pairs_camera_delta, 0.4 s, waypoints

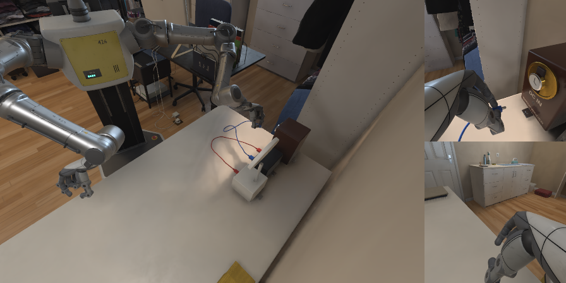R -446 179 668, -11 95 28, -99 -13 6, 15, tips 16 29 122, 17 73 124, 7 47 80, -11 44 71. L 228 -76 996, 30 85 43, -71 51 -49, 0, tips 18 -41 122, 19 -62 123, 7 -48 68, -11 -47 60. Base. Camera 763, 4 -66 -75

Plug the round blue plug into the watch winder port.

R: position x=+0 y=+0 z=+0 thumb thumb_x=+0 thumb_y=-1 thumb_z=+0 index index_x=+0 index_y=+0 index_z=+0 middle middle_x=+0 middle_y=+0 middle_z=+0 ring ring_x=+0 ring_y=+0 ring_z=+0 | L: position x=+20 y=+13 z=+0 rotation rx=+0.0 ry=-0.2 rz=-1.2 thumb thumb_x=+3 thumb_y=-31 thumb_z=-18 index index_x=+7 index_y=+29 index_z=-21 middle middle_x=+0 middle_y=+0 middle_z=+0 ring ring_x=+0 ring_y=+0 ring_z=+0 | base forward=+0 left=+0 turn_left=+0.0
